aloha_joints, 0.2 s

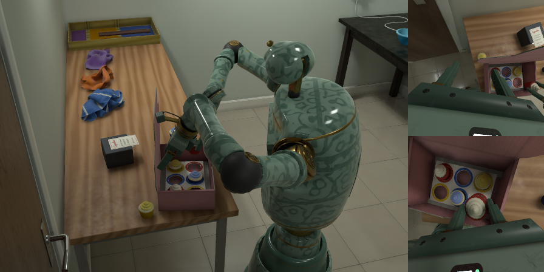R joints 112 44 -106 133 -129 75 33, 427 -106 134, 30 25 -92, 63 -78 0, 49. L joints 151 55 -116 130 -112 89 44, 458 221 304, 50 -2 -86, -3 -100 0, 74. Torso joints 279. Base. Camera 190 1231 1083, 12 -82 -56, -99 -16 1
[2.637, 0.955, -2.028, 2.261, -1.955, 1.549, 0.765, 0.67, 1.958, 0.771, -1.847, 2.318, -2.243, 1.316, 0.582, 0.44, 0.279, 0.000, 0.000, 0.000]

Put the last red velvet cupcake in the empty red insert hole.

[2.636, 0.955, -2.028, 2.261, -1.955, 1.549, 0.765, 0.67, 1.946, 0.770, -1.853, 2.316, -2.257, 1.309, 0.588, 0.44, 0.279, 0.000, 0.000, 0.000]
